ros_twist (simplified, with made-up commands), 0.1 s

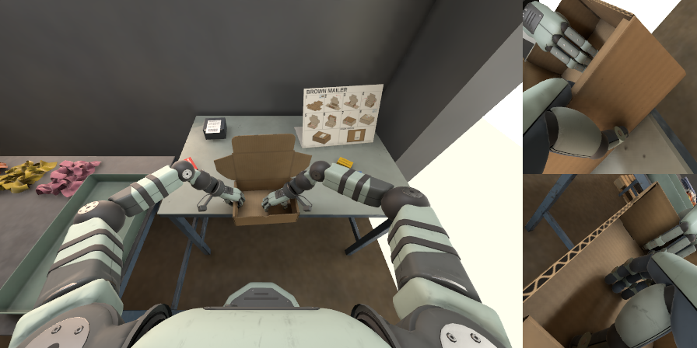R 462 -57 794, 1 1 -100, -10 100 1, 63, tips 13 0 104, 17 76 105, 3 75 105, -11 77 102. L 474 113 802, 1 0 -100, -7 100 0, 5, tips 14 -38 103, 19 -54 105, 3 -55 103, -10 -56 101. Base. Head 0 52. Camera 122 1 1465, 62 0 -79, 0 -100 0

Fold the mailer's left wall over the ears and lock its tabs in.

right_twist: {linear: {x: 0.000, y: 0.000, z: 0.000}, angular: {x: 0.00, y: 0.00, z: 0.00}}
right_gripper: {position: 0.060}
right_thumb: {thumb_x: 0.000, thumb_y: 0.000, thumb_z: 0.000}
right_index: {index_x: 0.000, index_y: 0.000, index_z: 0.000}
right_middle: {middle_x: 0.000, middle_y: 0.000, middle_z: 0.000}
right_ring: {ring_x: 0.000, ring_y: 0.000, ring_z: 0.000}
left_twist: {linear: {x: 0.000, y: -0.003, z: -0.015}, angular: {x: 0.00, y: 0.00, z: 0.00}}
left_gripper: {position: 0.000}
left_thumb: {thumb_x: -0.005, thumb_y: 0.024, thumb_z: 0.016}
left_index: {index_x: -0.003, index_y: -0.021, index_z: 0.014}
left_middle: {middle_x: 0.000, middle_y: 0.000, middle_z: 0.000}
left_ring: {ring_x: 0.000, ring_y: 0.000, ring_z: 0.000}
cmd_vel: {linear: {x: 0.000, y: 0.000}, angular: {z: 0.00}}
head: {pan: 0.00, tilt: 0.00}
